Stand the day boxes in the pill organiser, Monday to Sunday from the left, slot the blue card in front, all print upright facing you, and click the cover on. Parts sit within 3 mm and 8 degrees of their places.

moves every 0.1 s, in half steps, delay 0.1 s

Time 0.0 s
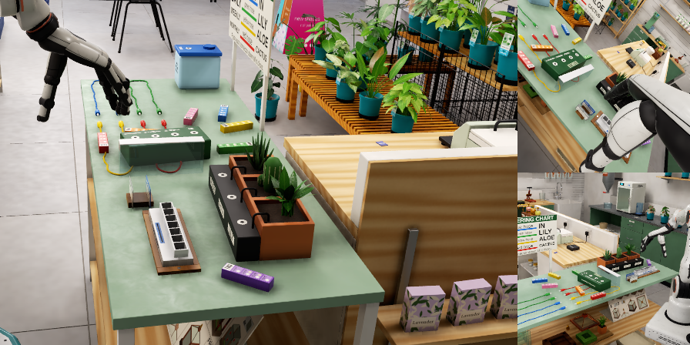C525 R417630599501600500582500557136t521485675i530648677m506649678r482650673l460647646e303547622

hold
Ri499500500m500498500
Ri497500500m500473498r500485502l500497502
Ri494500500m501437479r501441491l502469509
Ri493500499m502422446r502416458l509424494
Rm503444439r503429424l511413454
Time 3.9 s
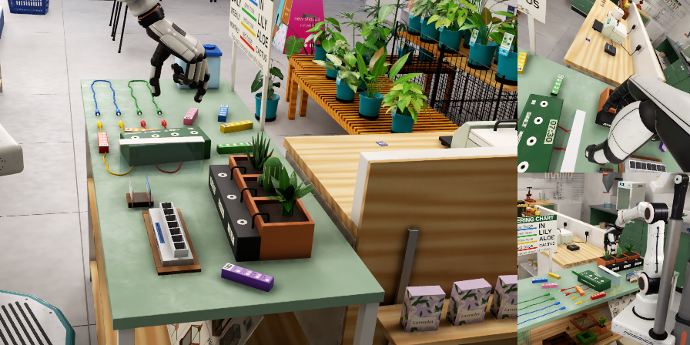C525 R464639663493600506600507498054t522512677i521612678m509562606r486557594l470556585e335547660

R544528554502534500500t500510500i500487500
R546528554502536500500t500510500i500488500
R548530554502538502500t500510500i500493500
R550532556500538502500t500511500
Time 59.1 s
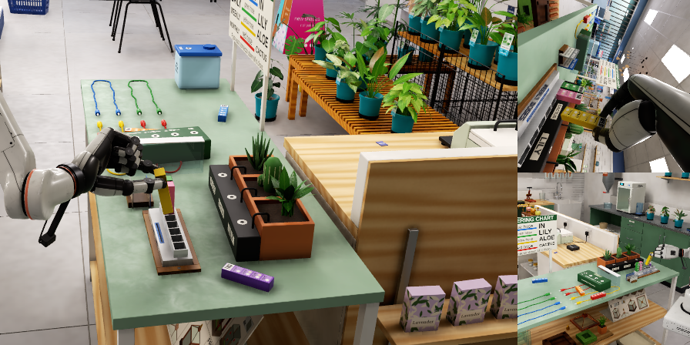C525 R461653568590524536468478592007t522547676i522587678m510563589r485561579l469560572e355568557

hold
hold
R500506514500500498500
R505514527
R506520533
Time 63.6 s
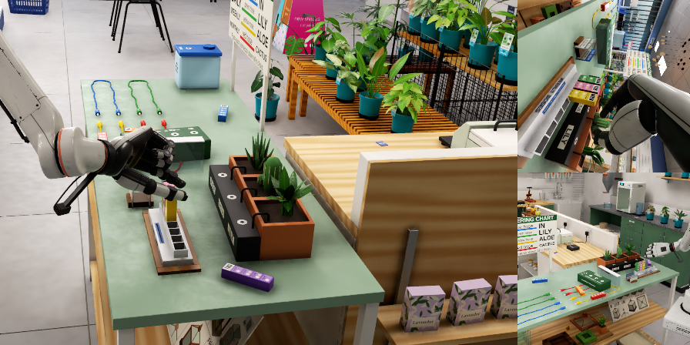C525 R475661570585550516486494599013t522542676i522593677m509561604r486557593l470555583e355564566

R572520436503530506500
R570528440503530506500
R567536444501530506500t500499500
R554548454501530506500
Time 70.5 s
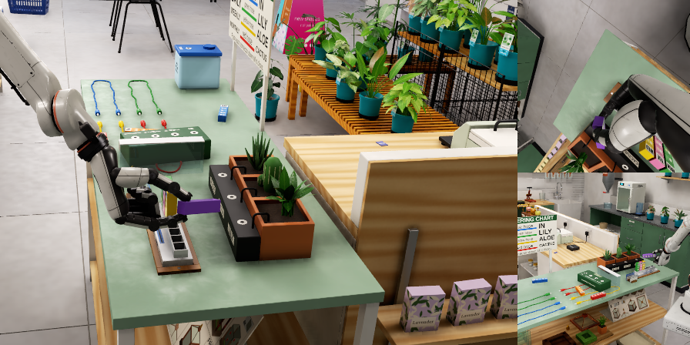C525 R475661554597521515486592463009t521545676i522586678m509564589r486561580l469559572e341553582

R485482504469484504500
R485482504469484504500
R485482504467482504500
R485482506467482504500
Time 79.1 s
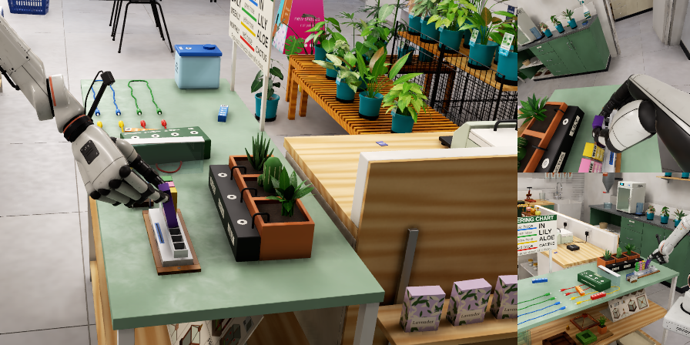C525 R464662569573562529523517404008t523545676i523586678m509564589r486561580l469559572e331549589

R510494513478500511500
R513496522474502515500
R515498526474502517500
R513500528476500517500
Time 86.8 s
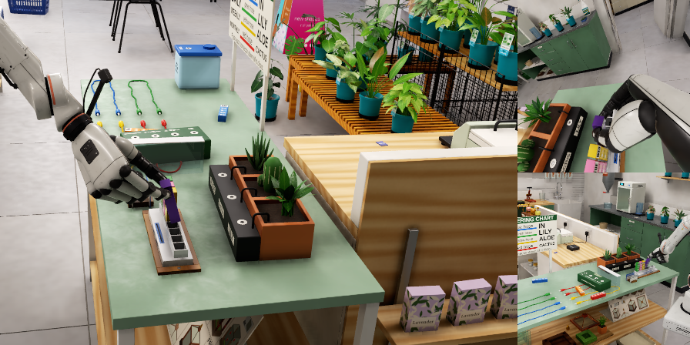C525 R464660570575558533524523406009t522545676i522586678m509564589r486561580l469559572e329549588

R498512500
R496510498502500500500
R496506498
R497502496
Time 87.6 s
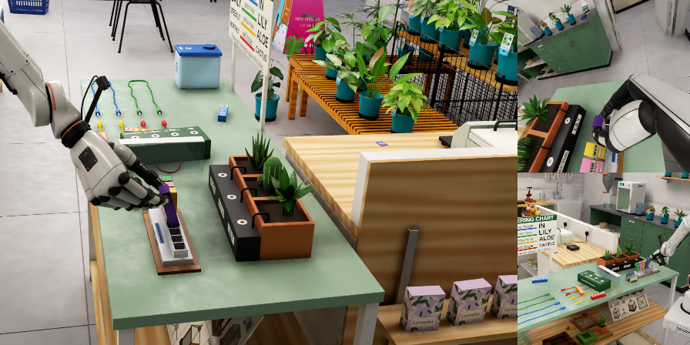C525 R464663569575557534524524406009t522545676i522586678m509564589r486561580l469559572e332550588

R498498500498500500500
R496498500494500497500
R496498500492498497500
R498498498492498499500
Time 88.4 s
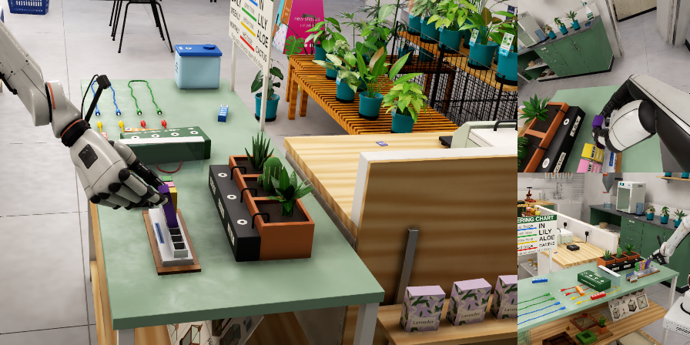C525 R464662569574560530525517405008t523545676i522586678m509564589r486561580l469559572e331550588

R508496513485500508500
R505496511
hold
Rt501524492i504475491
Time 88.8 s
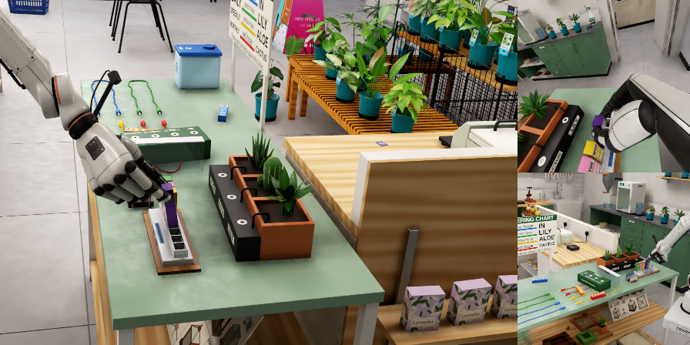C525 R465662571571566525525510404008t523545676i522586678m509564589r486561580l469559572e332550590

hold
R500498500498500502500
R503498506487500505500
R508496513479500509500
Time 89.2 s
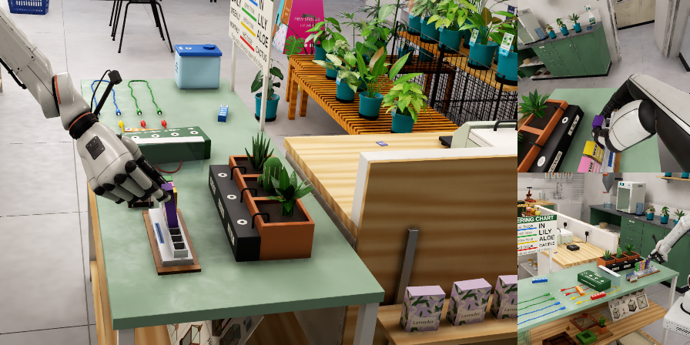C525 R465662571570567524525509403008t523545676i522586678m509564589r486561580l469559572e332550590

R510496517478500511500
R510498515480500512500t499524492
R508500515482500512500
R508502515485500510500
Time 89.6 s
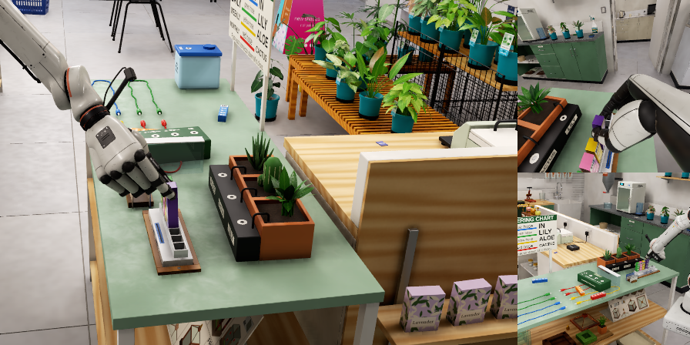C525 R467662574564576513525496403008t523545676i522586678m509564589r486561580l469559572e335551592

R507504511491500505500
R503502506
R500502504498500500500
hold
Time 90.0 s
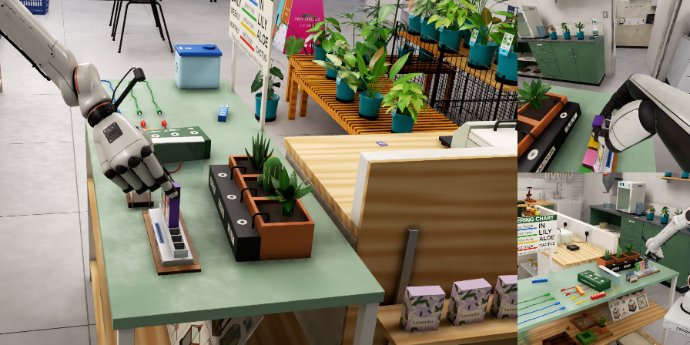C525 R468663576561579509524492403008t523546676i522587678m509564589r486561580l469559572e338552593

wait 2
R498498500t499512497i502487496
R498496502t499500500i500499500
Rt500499500i500501500
Rt500499500i500502500
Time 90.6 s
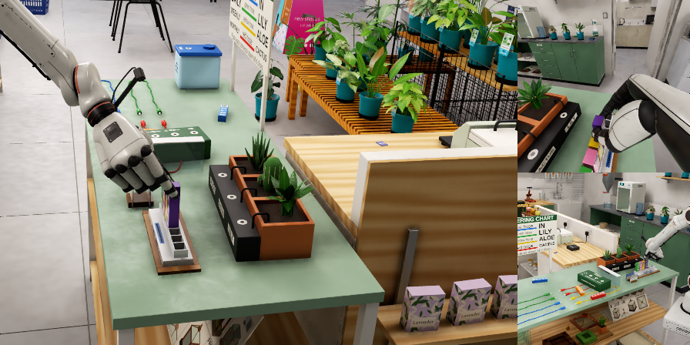C525 R468662576561579509525491403010t523545676i522587678m509564589r486561580l469559572e338552594

Rt501499500i500502500
Rt501498500i500502500
Rt499491500i499508500m500498506r500497504l501498504
Rt499492500m500499506r500498504l500498504
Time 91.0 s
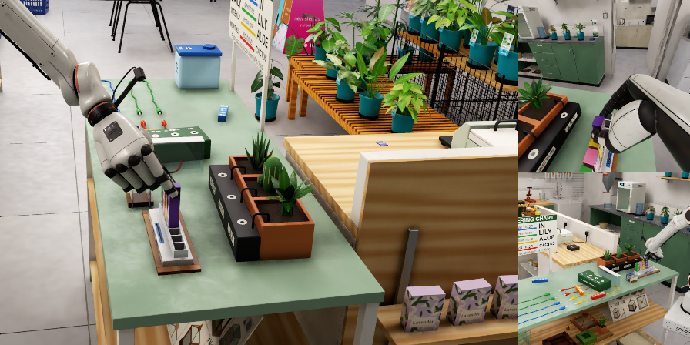C525 R468662576561579508525491403013t523543676i522590678m509564589r486561580l469559572e338552594

Rm499498511r500497509l501498508
Rt498498500i500502500m499500506r500499506l501498507
Rm500501506l501500505
Rm500500503r500500503l500500502
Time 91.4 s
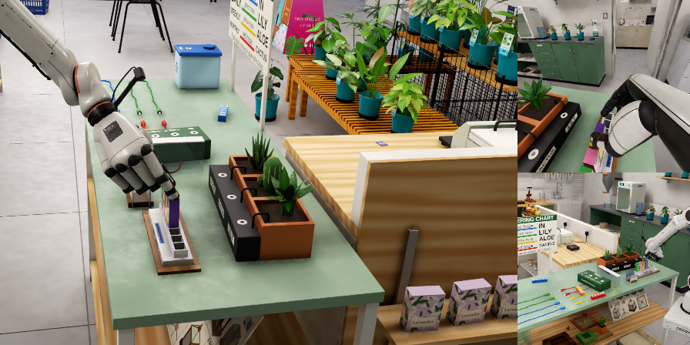C525 R468662576561579508525491403023t523536676i521598678m509561599r486558588l469556580e338552594

R498498500t498499501m500500503r500500503l500500503
R492480501505498495500m500500503r500500503
R481456506510496487500m500500503r500500503
R473448521516490484500m500500503r500499502
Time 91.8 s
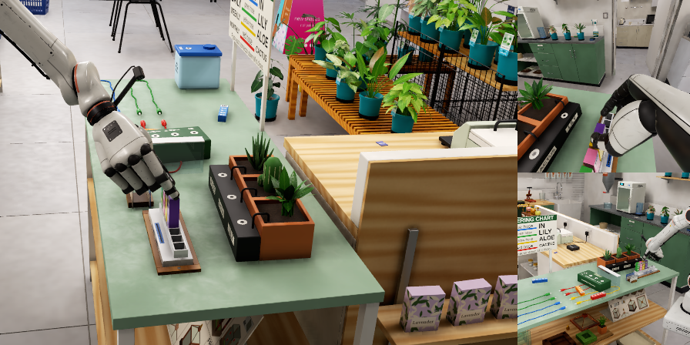C525 R468661576562578510525492403024t521535677i521598678m509562602r486558592l469556584e336551593

R469460541522482485500t501501500
R469474559528478487500
R469484569529478491500
R471492575530478500500
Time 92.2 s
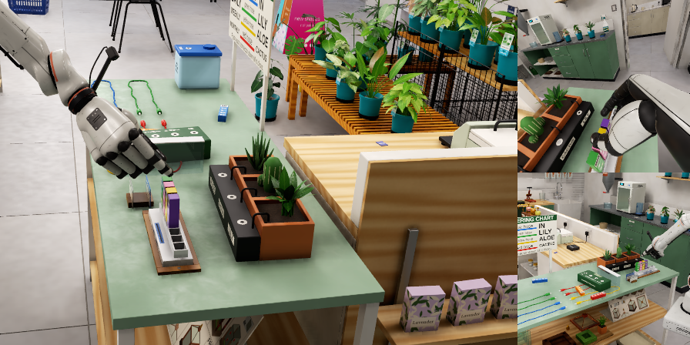C525 R462651586568567529535504407024t521535677i521598678m509562605r486557594l469556584e321547592

R472496579532476506500
R474498581531476510500
R474500581529476512500
R476502584529474512500
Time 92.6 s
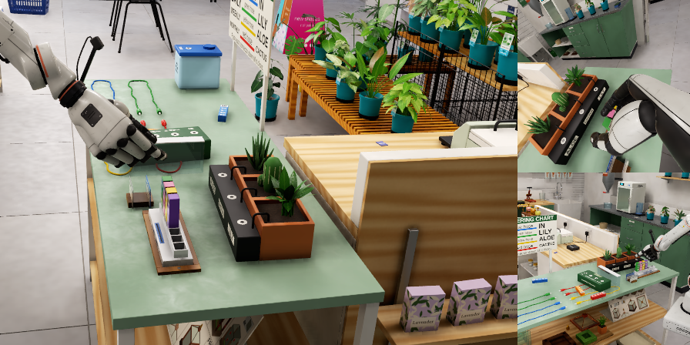C525 R455650604560559553549525416023t521535677i521598678m509562605r486557594l469556584e314547591

R478504582529474514500
R480504582528474516500
R480506580528476518500
R480506580524476521500
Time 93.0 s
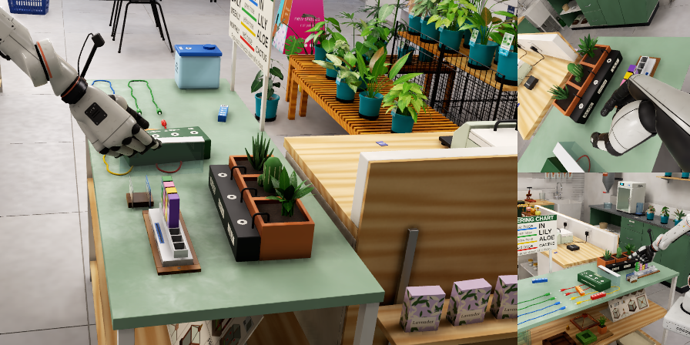C525 R449651623544551574559546433023t521535677i521598678m509562605r486557594l469556584e314547591

R480504578521476525500
R482504578517476526500
R482502578511476529500
R482502580504476531500
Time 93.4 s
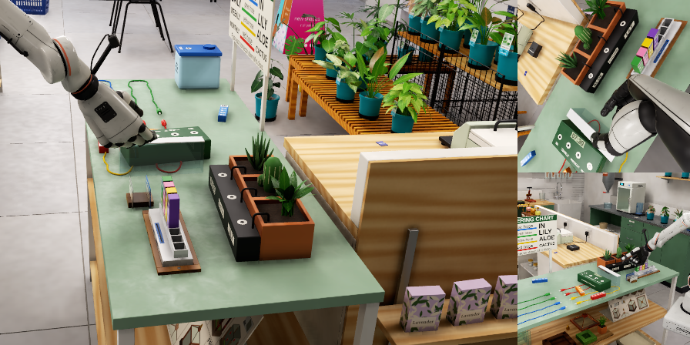C525 R444652642522544587559565452023t521535677i521598678m509562605r486557594l469556584e321547592

R482502580500478532500
R484502583492480531500
R484502583486482531500
R482500584482484528500
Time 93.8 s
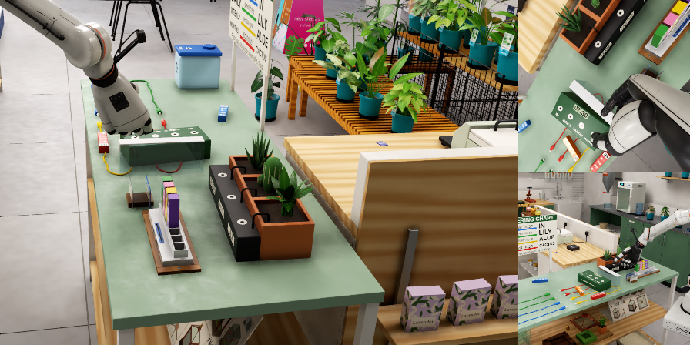C525 R438653659498547588548578459023t521535677i521598678m509562605r486557594l469556584e330549595

R481500588477486525500
R479498588471488521500
R477498590468492516500
R477500588467496510500
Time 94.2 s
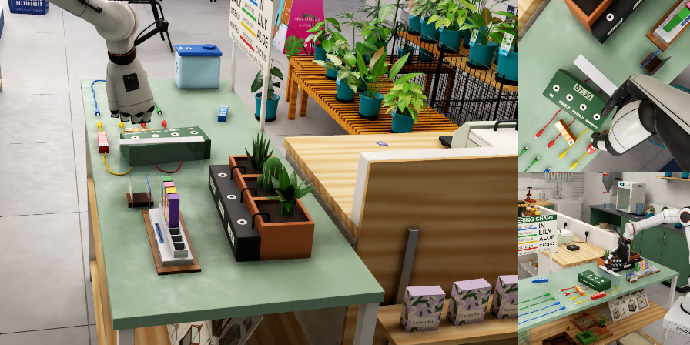C525 R433654677480560577537578449023t521535677i521598678m509562605r486557594l469556584e340554604

R477502586465500506500
R476506584464504500500
R476508580465506494500
R475512576467508490500
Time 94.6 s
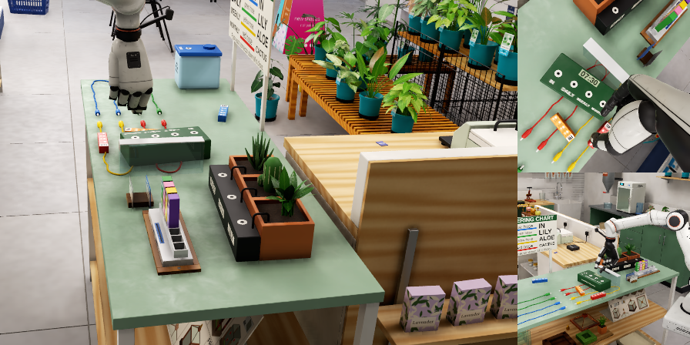C525 R428655695477578558533562429023t521535677i521598678m509562605r486557594l469556584e346560619

R475516574469512488500
R476520568472514484500
R476524562472514480500
R477530556476516479500
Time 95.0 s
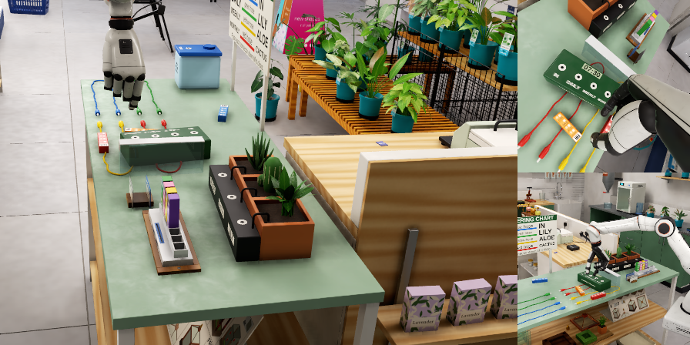C525 R423659709490592538530540413023t521535677i521598678m509562605r486557594l469556584e348569635

R480534552479518477500
R483540544479518475500
R484544536481518474500
R484548528483518474500
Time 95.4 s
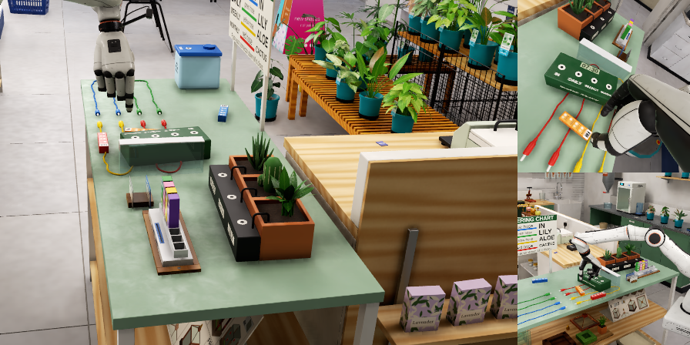C525 R420666719510597521522518404023t521535677i521598678m509562605r486557594l469556584e346582650

R487548521483518474500
R493550511487516476500
R495548505490512483500
R498530500495506491500
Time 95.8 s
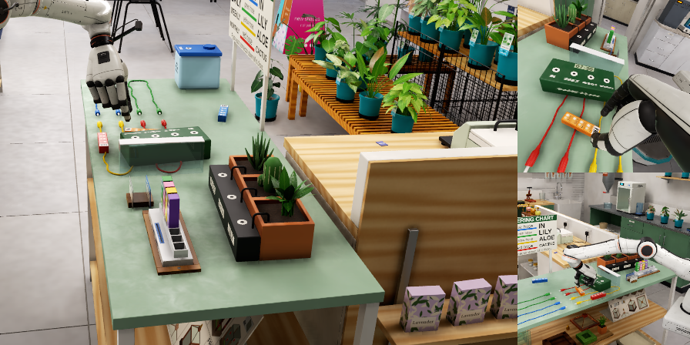C525 R419677724530595506511503401023t521535677i521598678m509562605r486557594l469556584e345596662

hold
R498498498
hold
hold
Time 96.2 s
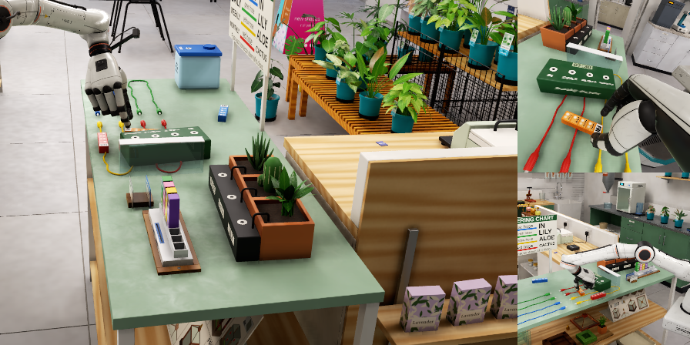C525 R419681724534594503508500400023t521535677i521598678m509562605r486557594l469556584e344600664

hold
R500498496
R501498494
hold
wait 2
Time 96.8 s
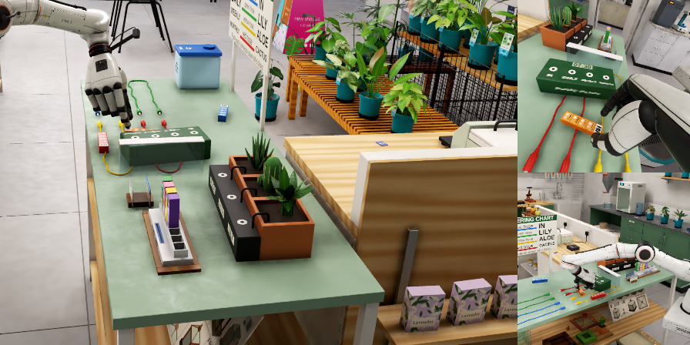C525 R419681723534594503508500400023t521535677i521598678m509562605r486557594l469556584e344599663

R500508498
R500520496500502500500
R500528496
R500528498
R500524498
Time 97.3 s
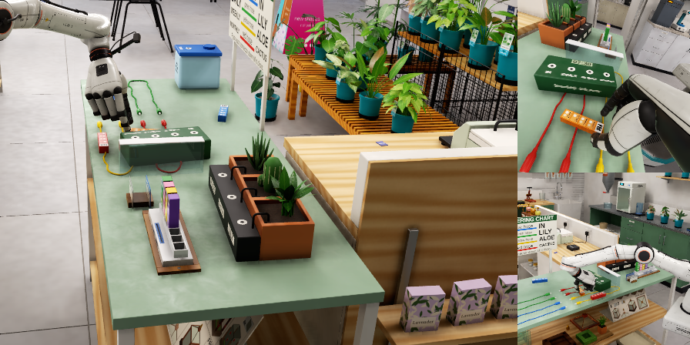C525 R419685723534594502507500400023t521535677i521598678m509562605r486557594l469556584e345602664

R500518498
R500508496
hold
R498498498
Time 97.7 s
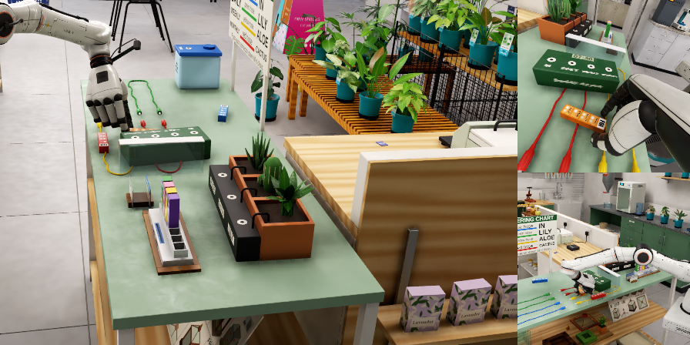C525 R419690723534594502507500400023t521535677i521598678m509562605r486557594l469556584e345604665

R498498498
Rt500505500i500496500
Rt500507500i500494500
Ri500494500
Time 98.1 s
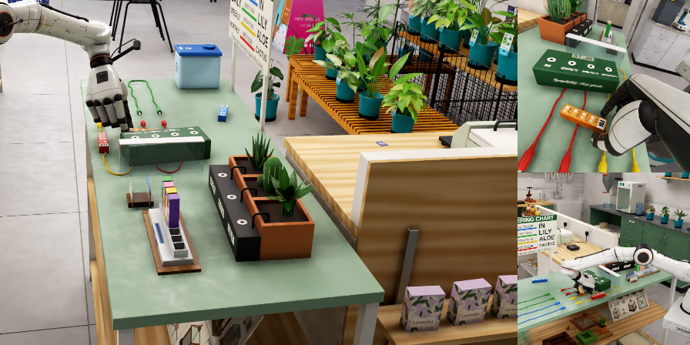C525 R419689723534594502507500400022t521536677i521598678m509562605r486557594l469556584e345603665

Rt500506500i500494500
Rt500506500i500494500
Rt500506500i500494500
Rt500503499
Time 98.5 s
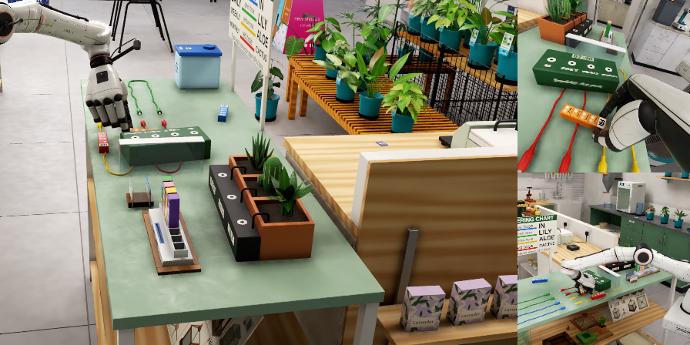C525 R419689723534594502507500400010t521544677i522590679m509562605r486557594l469556584e345603665

Rt501510497i502489497m500500498r500500499l501500499
Rt501519493i503480493m500500495r500500496l501501496
Rt502527491i504473490
Rt502527491i504475491m500500495r500500496l501501496
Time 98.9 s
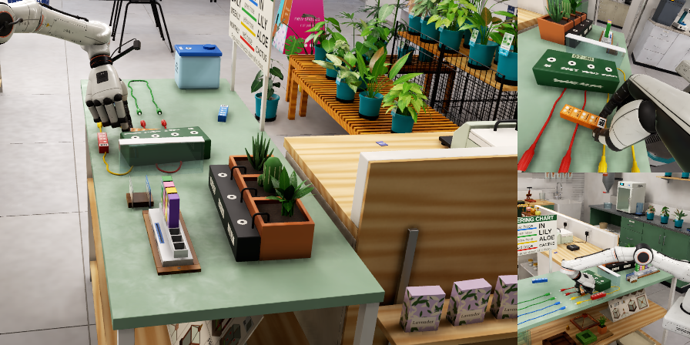C525 R419689723534594502507500400008t522546677i522588678m509562603r486557592l470556583e345603665

Rt503527491i505475491m500500496r500500496l501501497
Rm500500496r500500496l501501497
Rm500500496r500501496l500501497
Rm500500496r500501496l500500497
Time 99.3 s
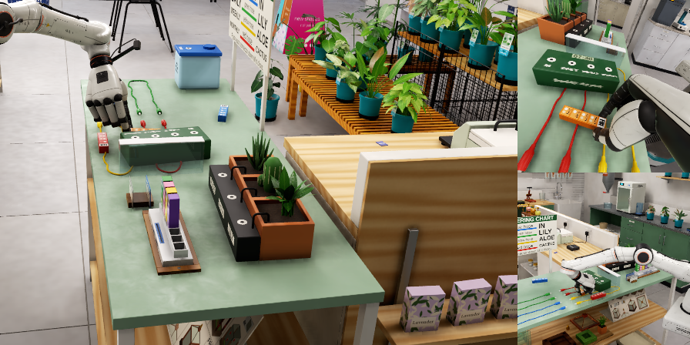C525 R419689723534594502507500400007t521547677i524587678m509562597r486557587l470558578e345603665

R498494498502500500500i502474490m500500496r500501496l500501497
R500468496506502503500m500500496r499501496l500501497
R501440494512506503500m500501496l500501497
R503414488519512508500r499502498
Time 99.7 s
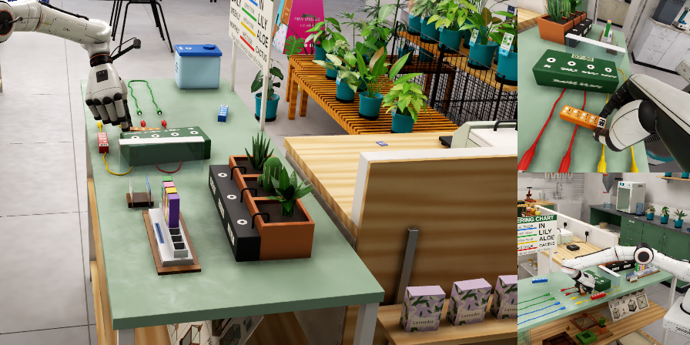C525 R419687723533594504507502400007t521546677i522587678m509562593r486558582l470559574e345601664

R504404482526516515500
R507400475528516518500
R508398467528518518500m500501499r500502499
R509400457528520520500
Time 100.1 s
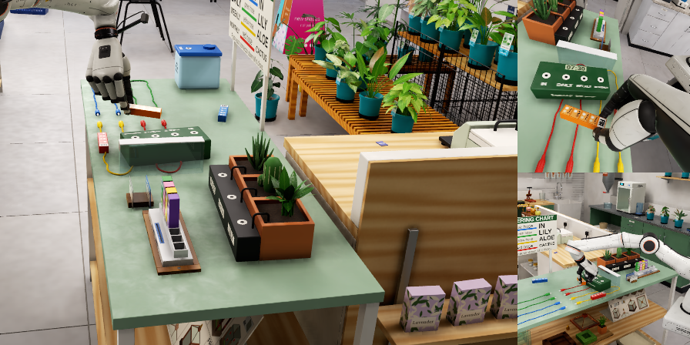C525 R420668721526595518496519402007t521546677i522587678m509563590r486560580l469559573e347587655

R510408447528520520500
R514420433526520519500
R518428422524522519500
R519442414522524519500
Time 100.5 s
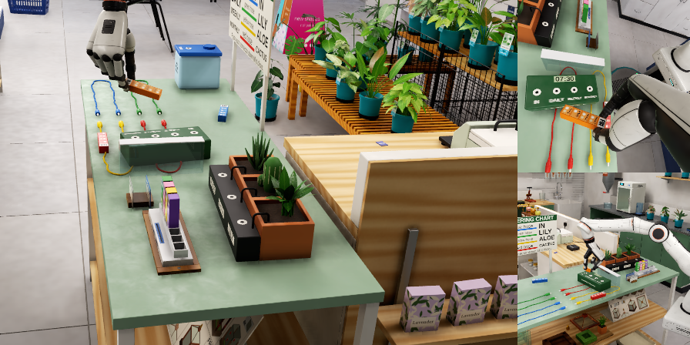C525 R422646709517592536475539412008t521546677i522587678m510564589r486561580l469559572e348570636

R519458410520524521500
R520472406520526521500
R520482404518526520500
R518490405518526520500
